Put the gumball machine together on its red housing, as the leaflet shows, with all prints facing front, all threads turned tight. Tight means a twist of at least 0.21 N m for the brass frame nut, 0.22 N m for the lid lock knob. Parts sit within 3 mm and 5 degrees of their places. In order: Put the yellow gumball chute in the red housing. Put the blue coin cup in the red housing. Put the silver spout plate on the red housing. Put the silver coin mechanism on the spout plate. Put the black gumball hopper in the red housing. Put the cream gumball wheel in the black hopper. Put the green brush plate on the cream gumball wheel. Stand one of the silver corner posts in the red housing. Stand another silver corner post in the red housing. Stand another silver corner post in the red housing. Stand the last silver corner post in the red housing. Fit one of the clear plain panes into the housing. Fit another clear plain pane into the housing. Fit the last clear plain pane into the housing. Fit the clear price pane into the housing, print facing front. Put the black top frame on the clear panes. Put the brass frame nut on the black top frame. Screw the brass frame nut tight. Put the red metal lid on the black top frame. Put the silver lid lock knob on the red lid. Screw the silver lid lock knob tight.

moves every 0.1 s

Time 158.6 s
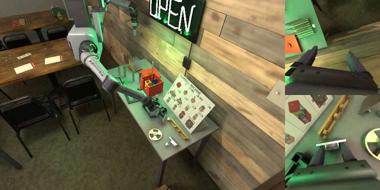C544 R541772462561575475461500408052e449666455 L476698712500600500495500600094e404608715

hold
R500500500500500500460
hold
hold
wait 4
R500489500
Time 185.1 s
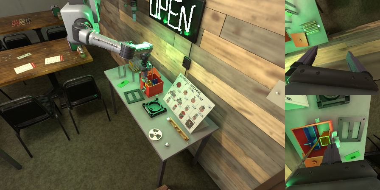C544 R505728550500600500413500451004e475628491 L476659712500600500495500600094e404569715

R500504500
hold
hold
R500500500
hold
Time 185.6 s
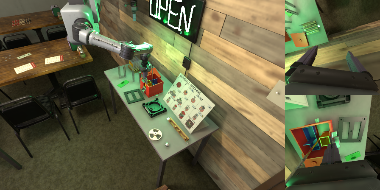C544 R505729550500600500413500451004e475629491 L476659712500600500495500600094e404569715

hold
R500510500
R500523500
R500530500
R500531500
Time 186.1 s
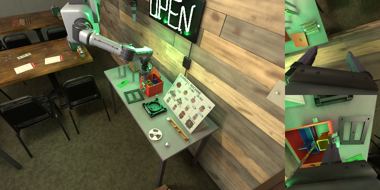C544 R505740551500600500413500451004e474634493 L476659712500600500495500600094e404569715

R500524500
R500514500
R500505500
R500501500 L500500500
hold
hold
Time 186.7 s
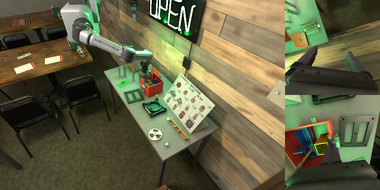C544 R505745551500600500413500450004e474638495 L476659712500600500495500600094e404569715

R500501500500500500510
R500500500
hold
hold
hold
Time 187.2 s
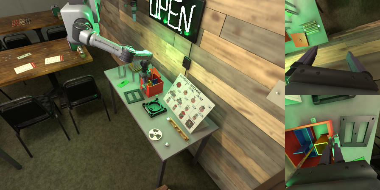C544 R505745551500600500413500450014e474638496 L476659712500600500495500600094e404569715

hold
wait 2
R500491499
R500483497
R503483485e500486487
R505489471500500501505
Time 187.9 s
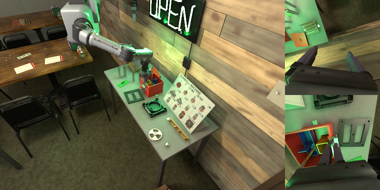C544 R505739546500600500413500450014e474634492 L476658712500600500495500600094e404569715

R507493456
R509495445500501500513
R508499440
R507505439500501500519
R506514441e485499476
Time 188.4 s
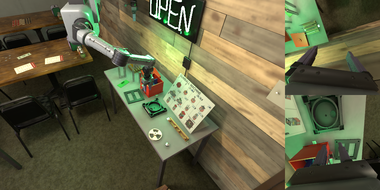C544 R510739515500600500412500452037e465630474 L476659712500600500495500600094e404569715

R505522443500501500500e488503483
R504526447500502500500
R502527452
R502524466
R501520480
